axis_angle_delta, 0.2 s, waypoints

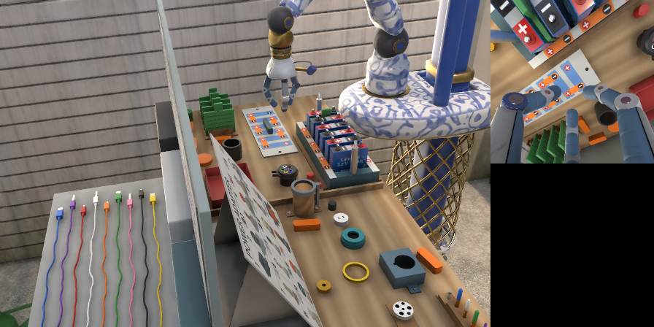R 464 166 152, -1 1 -100, 89 46 0, 34, tips 0 -25 147, 21 13 146, -21 12 146. Base. Camera 785 1513 838, -12 -83 -54, -98 18 -5

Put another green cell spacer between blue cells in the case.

position: 3.6 -1.4 0.1; rotation: -0.01 0.00 -1.00 20.8; gripper: 3.3; thumb: 0.0 -0.1 0.0; index: 0.1 0.0 0.1; middle: 0.0 0.0 0.0
base: 0.0 0.0 0.0
